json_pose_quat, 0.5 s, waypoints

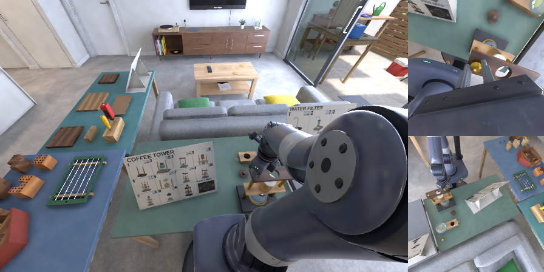R 293 -88 298, 0 0 -100, 61 -79 0, 26. Base. Camera 19 147 845, 66 -5 -75, -8 -100 0
{"arm": {"position": [0.293, -0.088, 0.298], "rotation": [0.000, -0.947, -0.321, 0.002], "gripper": 0.026}, "base": [0.000, 0.000, 0.000]}

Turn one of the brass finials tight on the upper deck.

{"arm": {"position": [0.293, -0.087, 0.298], "rotation": [0.000, -0.976, -0.217, 0.002], "gripper": 0.000}}
